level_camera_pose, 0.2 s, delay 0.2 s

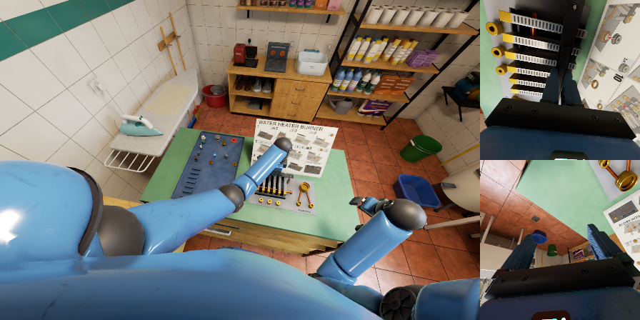R 481 611 185, 30 90 31, -70 -1 71, 94. L 182 750 436, 0 100 0, 18 0 98, 11. Base. Camera 1718, 0 82 57, 100 0 0
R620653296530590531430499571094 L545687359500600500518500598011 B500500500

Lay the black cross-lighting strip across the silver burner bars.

L545688359500600500518500598000
